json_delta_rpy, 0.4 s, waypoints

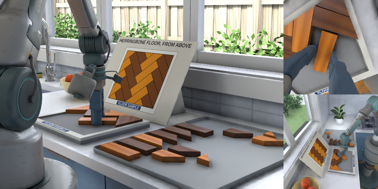R 380 363 30, 0 0 -100, -53 -85 0, 44. Base. Camera -115 -853 379, 47 86 -20, 88 -48 -1

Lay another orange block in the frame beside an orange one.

{"arm": {"position": {"x": 12.3, "y": 13.5, "z": 6.5}, "rotation": {"roll": 2.1, "pitch": -1.1, "yaw": 0.0}}, "base": {"forward": 0.1, "left": -0.2, "turn_left": 0.0}}
